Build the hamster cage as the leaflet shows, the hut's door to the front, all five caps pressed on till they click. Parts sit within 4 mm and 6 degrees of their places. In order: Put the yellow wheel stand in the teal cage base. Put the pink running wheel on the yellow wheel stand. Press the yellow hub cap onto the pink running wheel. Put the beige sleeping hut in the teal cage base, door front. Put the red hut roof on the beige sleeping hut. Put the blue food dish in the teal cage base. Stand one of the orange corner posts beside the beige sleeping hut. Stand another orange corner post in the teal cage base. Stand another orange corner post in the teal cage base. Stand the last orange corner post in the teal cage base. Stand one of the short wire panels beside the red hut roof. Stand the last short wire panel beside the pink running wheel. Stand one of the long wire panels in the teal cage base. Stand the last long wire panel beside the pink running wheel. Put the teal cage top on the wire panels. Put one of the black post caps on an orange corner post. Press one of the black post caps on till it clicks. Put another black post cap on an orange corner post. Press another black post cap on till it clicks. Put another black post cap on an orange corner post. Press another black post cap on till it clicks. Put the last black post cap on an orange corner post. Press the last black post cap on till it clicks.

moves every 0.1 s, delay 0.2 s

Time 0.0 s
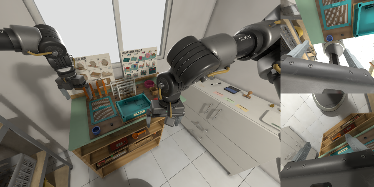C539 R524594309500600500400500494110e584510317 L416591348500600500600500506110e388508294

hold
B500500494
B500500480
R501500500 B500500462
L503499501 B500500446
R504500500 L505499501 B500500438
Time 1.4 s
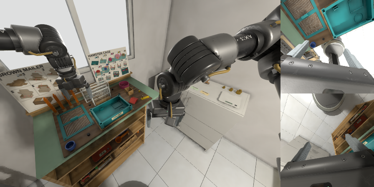C539 R524594309500600500400500494110e584510317 L417590349500600500600500506110e389508295

B549500500
B558500500
B564500500
B567500501
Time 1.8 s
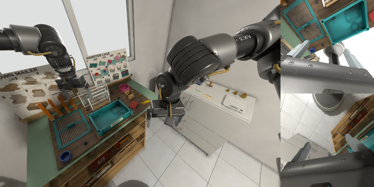C539 R524594309500600500400500494110e584510314 L416590348500600500600500506110e388508291

B565500501
B561500500
B555500500
B547500500
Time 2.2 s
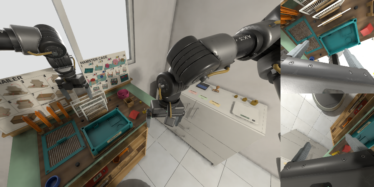C539 R524594309500600500400500494110e584510313 L416591348500600500600500506110e389508290

B535500500
B522500500
B509500502
B502500512
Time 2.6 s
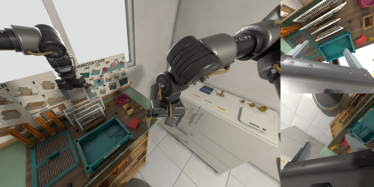C540 R524594309500600499400500494110e584510314 L416591348500600499600500506110e389508292

B499500529
L499499497 B499500547
L496502500 B499500558
R497500502 B500500563
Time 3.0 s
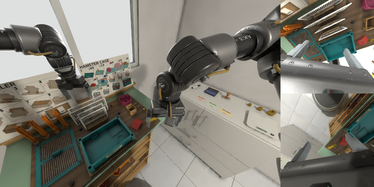C539 R524594309500600500400500494110e584510316 L416590348500600500600500506110e389508297

R498500500 B500500558
B500500548
B500500531
hold
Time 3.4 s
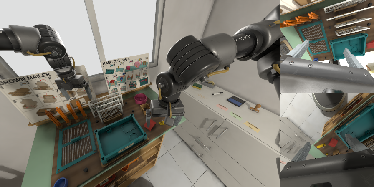C539 R524594309500600500400500494110e586510315 L416591348500600500600500506110e390508296

R503500501 L504499502
L503500502
hold
hold
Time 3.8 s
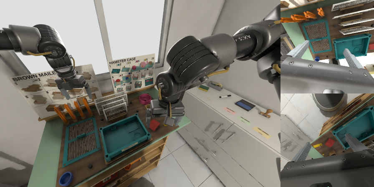C539 R524594309500600500400500494110e583510317 L416591348500600500600500506110e388508294

hold
hold
hold
R503503502500507501460e504497497
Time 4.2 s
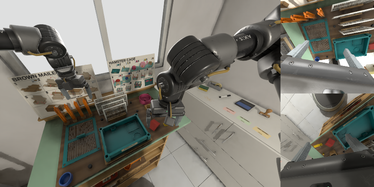C539 R524594309500600500400500494110e584510317 L416591348500600500600500506110e389508294

R505506505500516502460e508496495
R509510509499529503460e516502497
R512514513498540504460
R515517516497548505464
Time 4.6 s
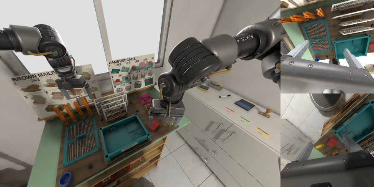C539 R525595310498600500400498507087e585509316 L416591348500600500600500506110e388508294

R516519517496551505500
R516519517495552505500
R516519516494552505500e530523499
R516518516493552505500e529521496
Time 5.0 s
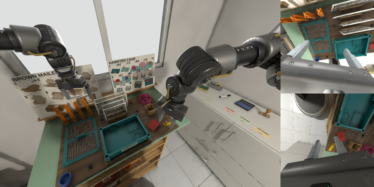C539 R531602316492600498424495565044e595516317 L416591348500600500600500506110e388508294

R516518516492551505500
R515519517491551504500
R516519517490551504500
R516519517489552504500
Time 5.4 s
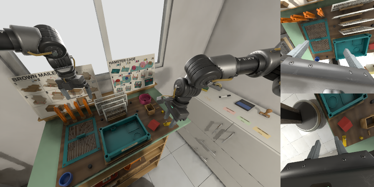C539 R537609323483599497483500599044e606525316 L416591348500600500600500506110e388508294

R516518516488551504500
R515518516487551503500e519520493
R515518517486550503500e518523493
R515518517485550503500
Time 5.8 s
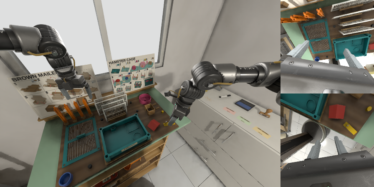C539 R543616329476597495549516586044e616535314 L416591348500600500600500506110e388508294

R516518517485550503500
R516518517484550503500
R516518516483549503500
R516519516481549503500
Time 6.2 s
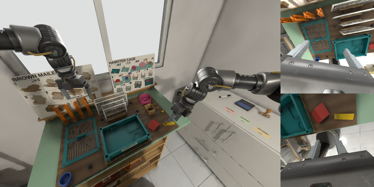C539 R549623336469595494589531532044e623544311 L416591348500600500600500506110e388508294

R515518517480548502500
R515519517479548502500e506516495
R515518517478548502500
R516518516478547502500
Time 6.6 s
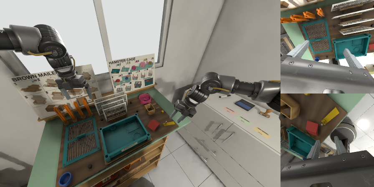C539 R554630343461592493587534464044e627553309 L416591348500600500600500506110e388508294

R516517516478545502500
R514516514479541501500
R512514513481535501500
R508510509486525501500
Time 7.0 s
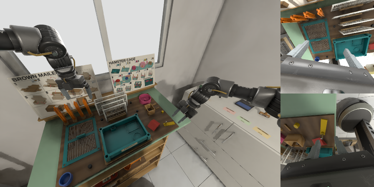C539 R560637349454589492547517413044e629559307 L416591348500600500600500506110e388508294

R505506506491516501500
R502502502496507500500
hold
hold
